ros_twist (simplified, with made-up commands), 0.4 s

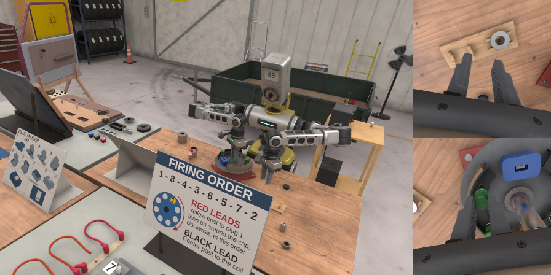R 369 -58 137, 0 -1 -100, -52 -85 0, 17. L 460 150 150, 0 0 -100, -51 -86 0, 27. Base. Camera 1434 422 865, -75 -46 -47, -55 83 6

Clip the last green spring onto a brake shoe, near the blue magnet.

right_twist: {linear: {x: -0.001, y: 0.000, z: -0.015}, angular: {x: -0.11, y: -0.19, z: 0.01}}
right_gripper: {position: 0.001}
left_twist: {linear: {x: 0.000, y: 0.000, z: 0.000}, angular: {x: 0.00, y: 0.00, z: 0.00}}
left_gripper: {position: 0.027}
cmd_vel: {linear: {x: 0.000, y: 0.000}, angular: {z: 0.000}}
